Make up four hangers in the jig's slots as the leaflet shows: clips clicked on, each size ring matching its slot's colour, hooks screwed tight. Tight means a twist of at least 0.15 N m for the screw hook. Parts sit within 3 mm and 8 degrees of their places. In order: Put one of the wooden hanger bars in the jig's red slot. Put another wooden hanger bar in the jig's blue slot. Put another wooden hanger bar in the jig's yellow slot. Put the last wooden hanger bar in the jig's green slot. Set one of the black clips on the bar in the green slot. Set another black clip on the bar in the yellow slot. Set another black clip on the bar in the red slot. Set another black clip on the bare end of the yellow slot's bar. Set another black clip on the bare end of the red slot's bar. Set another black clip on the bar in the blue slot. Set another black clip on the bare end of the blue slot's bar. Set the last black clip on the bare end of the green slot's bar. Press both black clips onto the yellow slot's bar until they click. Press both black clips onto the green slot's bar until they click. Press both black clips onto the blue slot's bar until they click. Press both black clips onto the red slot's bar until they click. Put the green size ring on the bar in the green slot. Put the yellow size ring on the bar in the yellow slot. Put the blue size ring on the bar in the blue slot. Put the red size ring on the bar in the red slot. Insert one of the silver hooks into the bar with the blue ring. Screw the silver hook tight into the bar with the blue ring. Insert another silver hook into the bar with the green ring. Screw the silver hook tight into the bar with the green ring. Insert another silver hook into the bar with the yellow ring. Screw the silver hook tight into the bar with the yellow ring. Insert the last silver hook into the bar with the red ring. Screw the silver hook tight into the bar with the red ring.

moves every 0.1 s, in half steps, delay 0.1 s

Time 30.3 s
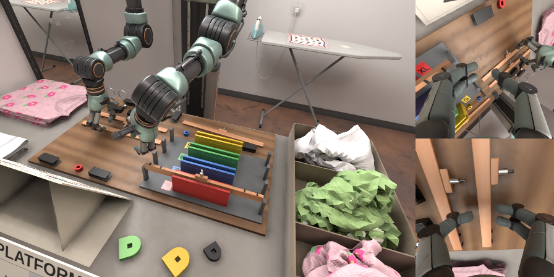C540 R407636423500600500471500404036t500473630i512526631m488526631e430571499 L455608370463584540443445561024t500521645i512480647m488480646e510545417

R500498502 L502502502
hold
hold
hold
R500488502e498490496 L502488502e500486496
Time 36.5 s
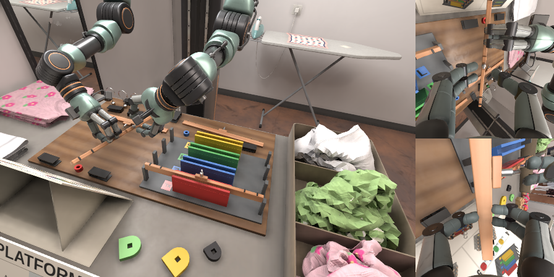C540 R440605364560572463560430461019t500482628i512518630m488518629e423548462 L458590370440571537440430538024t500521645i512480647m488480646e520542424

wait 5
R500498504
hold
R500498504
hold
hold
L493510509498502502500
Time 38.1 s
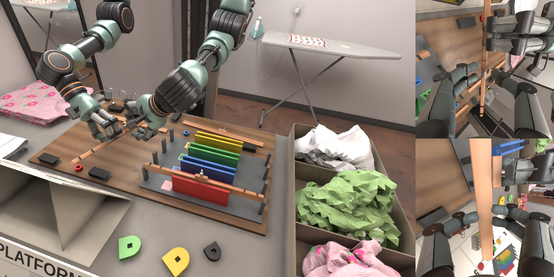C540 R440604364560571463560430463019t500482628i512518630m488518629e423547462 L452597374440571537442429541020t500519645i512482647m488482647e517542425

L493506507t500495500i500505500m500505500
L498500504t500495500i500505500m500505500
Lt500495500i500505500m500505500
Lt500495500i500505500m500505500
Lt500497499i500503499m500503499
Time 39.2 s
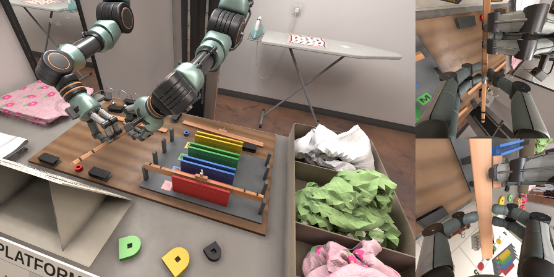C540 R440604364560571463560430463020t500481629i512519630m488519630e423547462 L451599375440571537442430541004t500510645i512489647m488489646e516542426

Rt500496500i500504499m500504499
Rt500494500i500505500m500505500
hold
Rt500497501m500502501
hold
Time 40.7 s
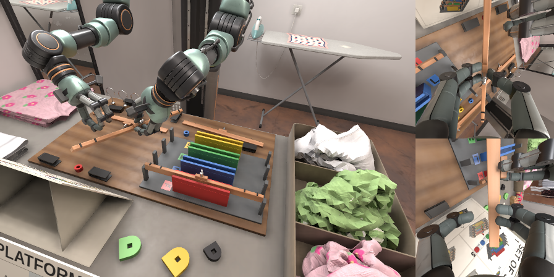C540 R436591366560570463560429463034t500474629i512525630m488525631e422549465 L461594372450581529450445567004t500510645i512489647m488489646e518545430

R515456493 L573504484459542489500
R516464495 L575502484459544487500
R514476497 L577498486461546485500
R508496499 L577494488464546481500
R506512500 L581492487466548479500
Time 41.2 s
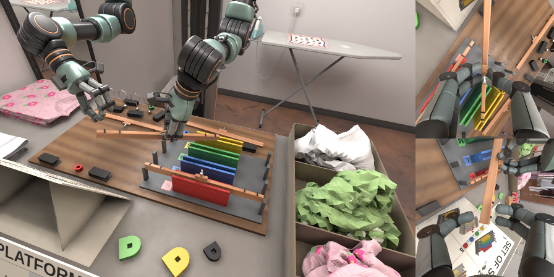C540 R439584364560571463560429463034t500474629i512525630m488525631e424548463 L480595367468593515477477595004t500510645i512489647m488489646e523549434

R504516500 L579492490470548476500
R502512502 L580498492474548476500
L572508496478542478500
L562518497482536479500
L546536500489526483500
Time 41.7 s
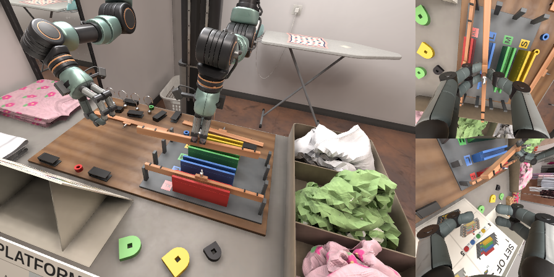C540 R440587364561570463560429463034t500474629i512525630m488525631e424548463 L503597364493600498520504598004t500510645i512489647m488489646e530553440

R498500502 L530552502493518487500
L516556503
L504548504498502498500
L500536504
L498522502
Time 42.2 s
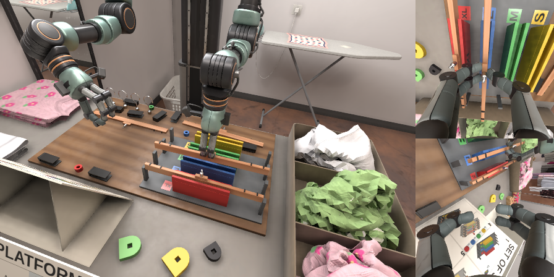C540 R440587364561570463560429463034t500474629i512525630m488525631e424548463 L508609364499600495529505596004t500510645i512489647m488489646e532554443

L500510502
hold
hold
hold
L500498502498502498500
L502500500495502492500
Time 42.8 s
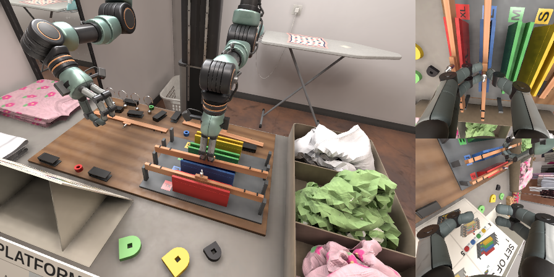C540 R440587364561571463560429463034t500474629i512525630m488525631e424548463 L508612364499600494529506596004t500510645i512489647m488489646e531554444

L502504500497502490500
L502508502
L500508502
L500508502
L500508502
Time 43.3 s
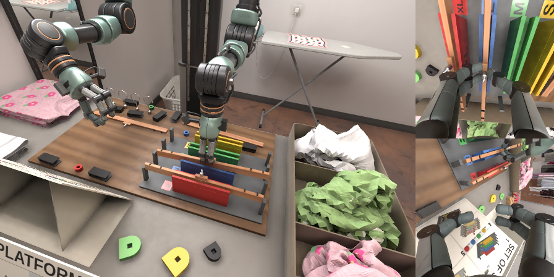C540 R440587364561570463560429463034t500474629i512525630m488525631e424548463 L508614363503600493530506595004t500510645i512489646m488489646e530554444

L498508504
L494502504
L492502505
L496504502500500504500
L500506502500500506500
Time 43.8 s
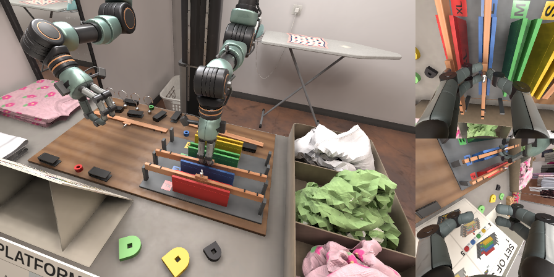C540 R440587364561570463560429463034t500474629i512525630m488525631e424548463 L507616364503600493530506595004t500510645i512489646m488489646e529554444

L502506502500500506500
L502506502
R500498502 L502508502502500502500
L502508502
hold
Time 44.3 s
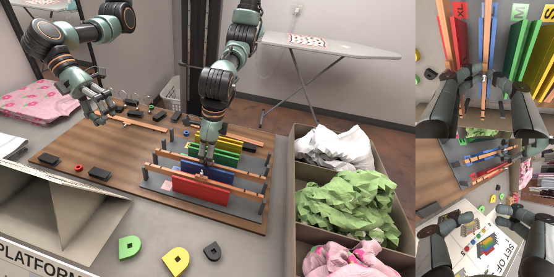C540 R440587364561570463560429463034t500474629i512525630m488525631e424548463 L507616364499600494530506595004t500510645i512489646m488489646e531554443

hold
R496506506504504502500t500499500i500501500m500501500 L502504502500500500500t500482491i500517492m500516493
R491514515510508501500 L500500500t500492497i500507498m500507498
R486524525514514503500 Lt500501500i500499500m500499500
R481534536518518505500 L500500500t500502500i500498500m500498500
R474542548524524504500 L500492502t500502500i500497500m500497500
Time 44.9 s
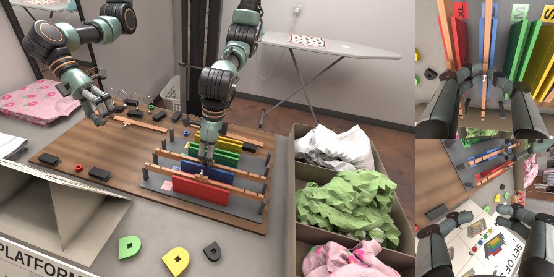C540 R438590367557574464558433454035t500473629i512526630m488526631e424549465 L507616363499600494530506595006t500512645i512489647m488489647e531554443

R468550557531530506500 L500482502t500499500i500500499m500500499
R465552563533534507500 L500468502t500502500i500497500m500497500
R463552569533536507500 L496454500500504502500t500507500i500493500m500493500
R464548571531538508500 L482448501501514508500
R462546573529540510500 L464446501499526518500
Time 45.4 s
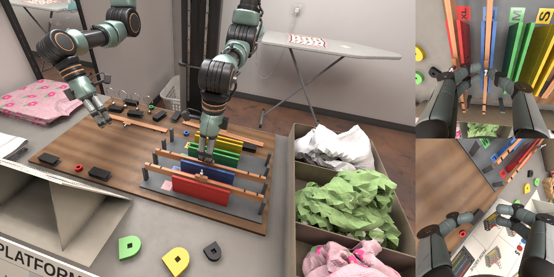C540 R429604382544585472543452424036t500473629i512526630m488526631e425554476 L507610363498600494531506595014t500516645i512485646m488485646e531554443

R462544575529540512500 L440456503498544528500
R462538575527540512500 L424470504497556536500t500501500
R462534575525540514500 L414480505494560545500
R462532577525540514500 L412480503488560549500
R464528579523542514500 L414476503482556552500
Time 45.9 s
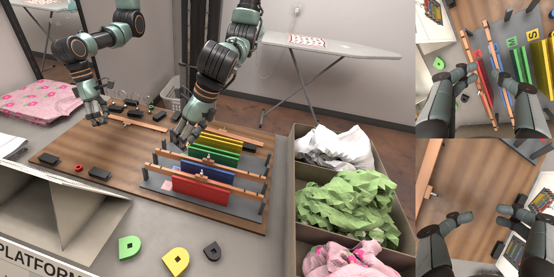C540 R417617405523596484509481402036t500473629i512526630m488526631e426558492 L486600364464593499566526570024t500521645i512480646m488480646e530553440

R464524579521542516500 L416468503478552552500
R466516573519538516500 L422460502474546552500
R469512565515534515500 L430456500470538553500
R476510554513530513500 L444458497472530546500
R481506544509522511500 L459462495477522538500
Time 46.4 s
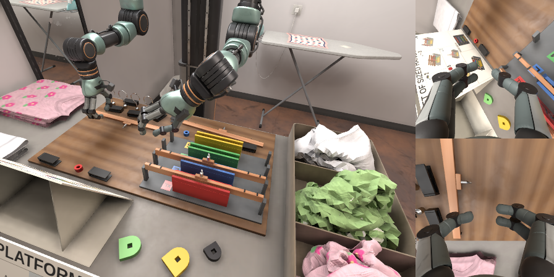C540 R407623424505600496474497403036t500473629i512526630m488526631e427559504 L464589364426567505565571527024t500521645i512480646m488480646e530552437

R488502531507514507500 L474472496484512525500
R494500521504510506500 L486480497489506517500
R497500510502506504500 L494488500
hold
L500498502498500500500
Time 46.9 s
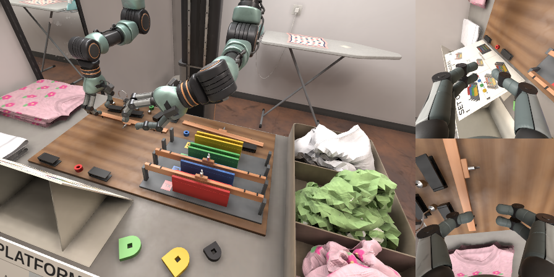C540 R404624430500600500464500407036t500473629i512526630m488526631e427559507 L458583362415553505553584513024t500521645i512480646m488480646e531551436

R500498502
hold
R500498502
B499505500
B496513500
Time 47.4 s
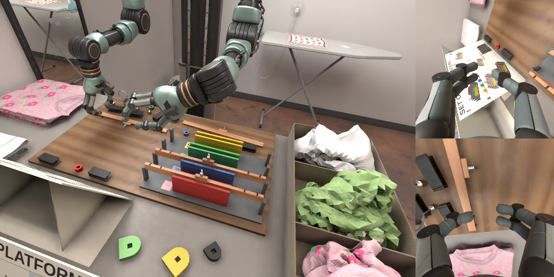C540 R404624430500600500464500407036t500473629i512526630m488526631e428559506 L458583362416553505554584512024t500521645i512480646m488480646e531551436

B493523500
B490531500
L512498503500500502500 B488539500
B486547500
B484553499
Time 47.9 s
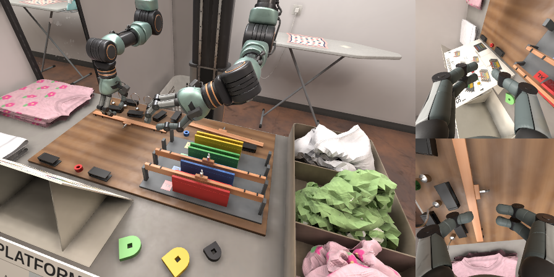C540 R420624431500600500464500407036t500473629i512526630m488526631e441559507 L475584363415553505553584512024t500521645i512480646m488480646e545551436

L502498500 B482558499
B481561500
B481563500
B480565500
B480566500
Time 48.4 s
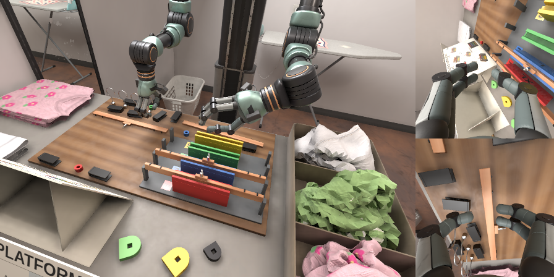C540 R455624431500600500464500407036t500473629i512526630m488526631e474559507 L509583363415553505553584512024t500521645i512480646m488480646e578551436

B480565500
B481561499
B483556499
B485551500
B486545500
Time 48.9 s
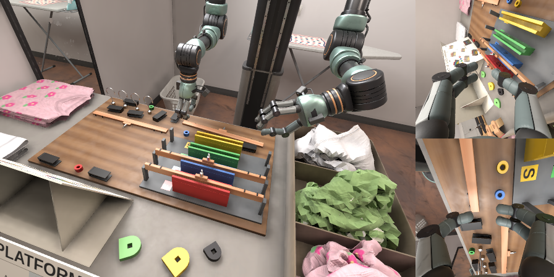C540 R490623431499600500464500407036t500473629i512526630m488526631e510559507 L544583363415553505553584512024t500521645i512480646m488480646e613551436

B488538500
B491529500
B494522500
B496513500
hold
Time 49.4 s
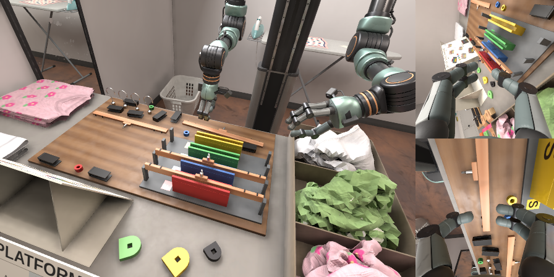C540 R508623431499600500464500407036t500473629i512526630m488526631e530559507 L562583363415553505553584512024t500521645i512480646m488480646e634551436

hold
hold
hold
hold
hold
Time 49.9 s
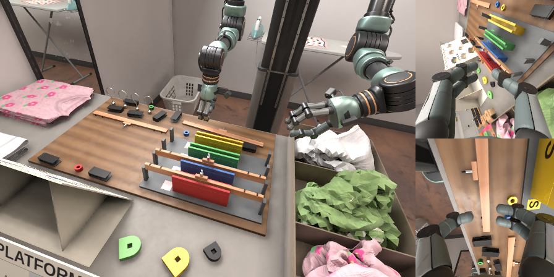C540 R507624431500600500464500407036t500473629i512526630m488526631e531559507 L561584363415553505553584512024t500521645i512480646m488480646e635551436

hold
hold
hold
R500512502
R504526500
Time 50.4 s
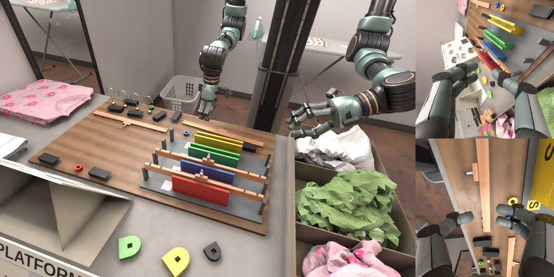C540 R508624431500600500464500407036t500473629i512526630m488526631e531559507 L562584363415553505553584512024t500521645i512480646m488480646e635551436

R504528500
R504522502
R502512502
hold
hold
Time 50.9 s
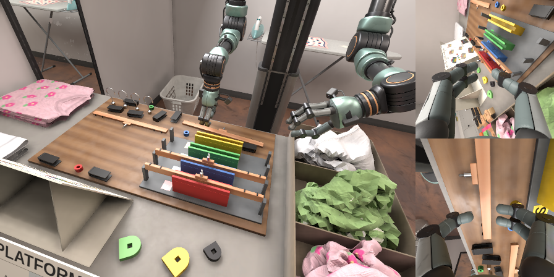C540 R509630431500600500464500407036t500473629i512526630m488526631e532559506 L562584363415553505553584512024t500521645i512480646m488480646e635551436

hold
hold
R500510502
R500524500
R500536500498500498500
R500542500
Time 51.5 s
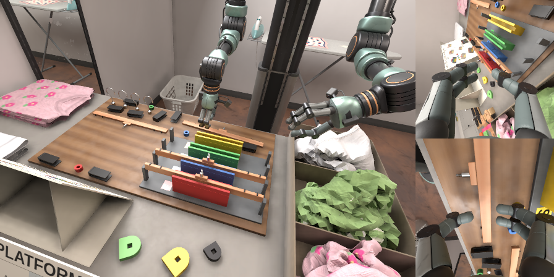C540 R509634430500600500464500407036t500473629i512526630m488526631e531559505 L562584363415553505553584512024t500521645i512480646m488480646e635551436

R500536502
R502526502
R502518502
R502514502
hold
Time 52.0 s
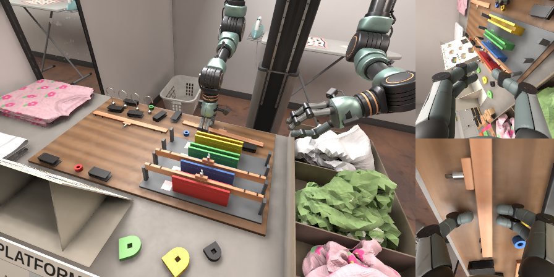C540 R509642430500600499464500407036t500473629i512526630m488526630e530559503 L562584363415553505553584512024t500521645i512480646m488480646e635551436

hold
Rt500505501i500496501m500497501
Rt500512501i500489501m500489501
Rt500505498i500496499m500496499
Rt500509496i500493497m500492497
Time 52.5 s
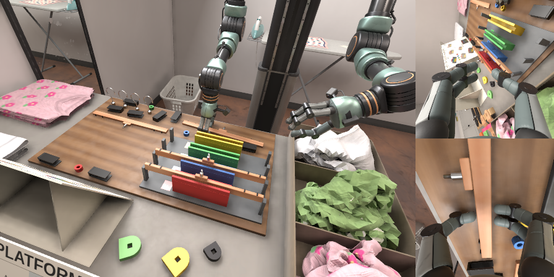C540 R508642430500600499464499407023t500480629i512520631m488520631e530559503 L562584363415553505553584512024t500521645i512480646m488480646e635551436

Rt500512493i500491495m500490495
Rm500491496
Rt500511495i500491497m500490497
Rt500511495i500490497
Ri500489496m500489496
R500498502t500512494
R500486502 L498498500500504498500
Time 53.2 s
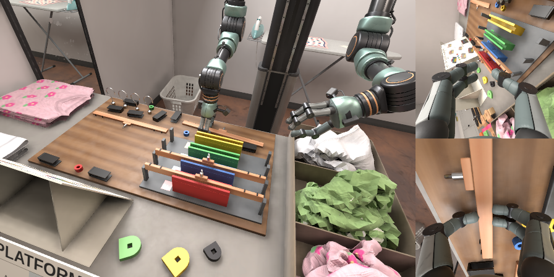C540 R509642430500600499464499407019t500482628i512518629m488518629e530559503 L562584363415553505553584512024t500521645i512480646m488480646e635551436

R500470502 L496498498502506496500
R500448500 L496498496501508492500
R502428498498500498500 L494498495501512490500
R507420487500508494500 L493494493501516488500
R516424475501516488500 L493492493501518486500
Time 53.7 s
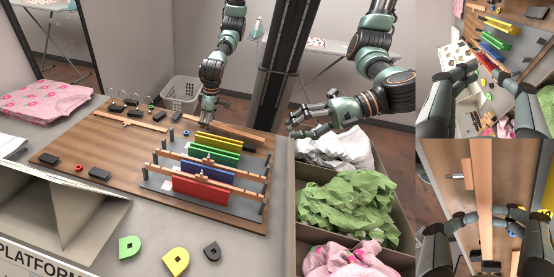C540 R509632430501600499464499407019t500482628i512518630m488518629e531559506 L561584362419557511558581509024t500521645i512480646m488480646e632549431

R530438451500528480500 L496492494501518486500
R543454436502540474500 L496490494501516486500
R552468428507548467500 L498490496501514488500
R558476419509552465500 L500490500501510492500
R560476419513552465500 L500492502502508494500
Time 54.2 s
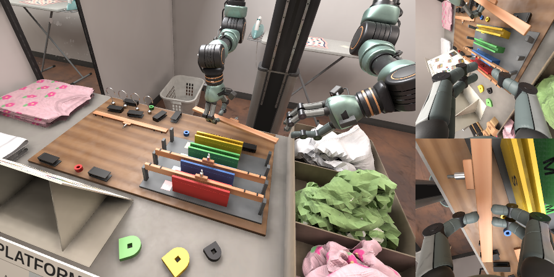C540 R520617414524597498435514426018t500482629i512518630m488518629e529557489 L559582360430567525569572500024t500521645i512480646m488480646e626540421

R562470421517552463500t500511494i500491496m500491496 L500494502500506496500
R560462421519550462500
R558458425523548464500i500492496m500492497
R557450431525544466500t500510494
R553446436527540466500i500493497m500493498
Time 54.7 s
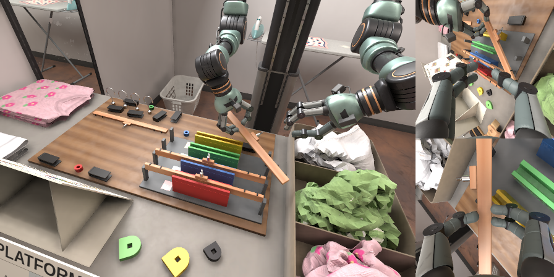C540 R536609393551586498420547464018t500482629i512517630m488517629e527552472 L559581360432568527571571498024t500521645i512480646m488480646e625539420

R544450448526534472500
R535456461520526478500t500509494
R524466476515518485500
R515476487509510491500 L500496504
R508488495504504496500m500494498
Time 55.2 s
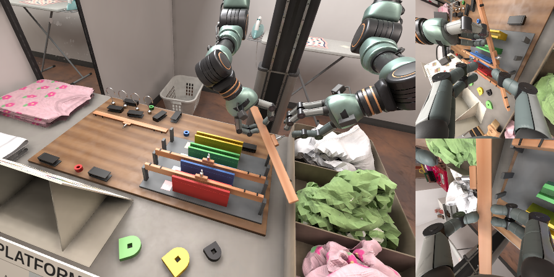C540 R547597380569572498428569499018t500482629i512517630m488517630e525545459 L559581360432568527571571498024t500521645i512480646m488480646e625539420

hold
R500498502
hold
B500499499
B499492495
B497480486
